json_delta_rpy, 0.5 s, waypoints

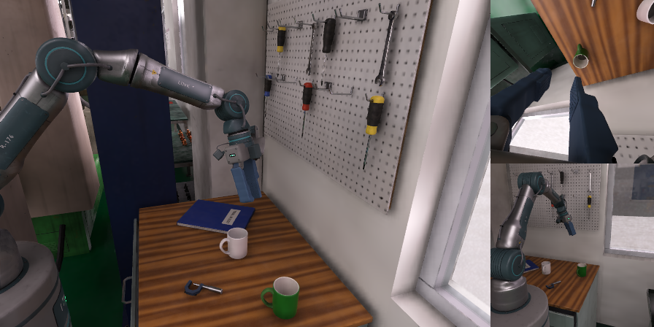R 683 -160 386, 12 -33 -94, 82 56 -9, 36. Camera 305 -793 757, 45 82 -35, 88 -48 1

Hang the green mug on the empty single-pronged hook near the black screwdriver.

{"arm": {"position": {"x": 94.5, "y": -34.1, "z": -164.2}, "rotation": {"roll": -4.9, "pitch": -7.8, "yaw": -21.9}}}
